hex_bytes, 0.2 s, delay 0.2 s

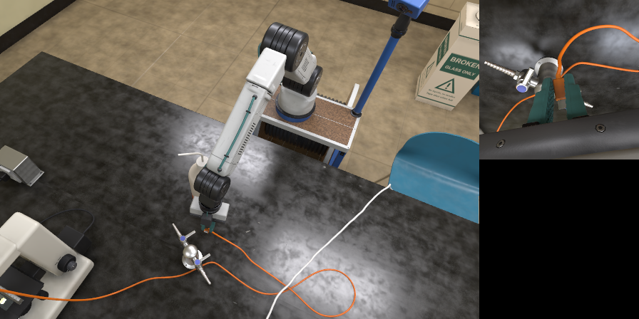R -63 997 392, -9 98 -18, 98 5 -20, 15. Camera 1910, 3 83 55, 100 -4 0

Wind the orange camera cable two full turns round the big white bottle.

98A59B81F85E7F2413FF4
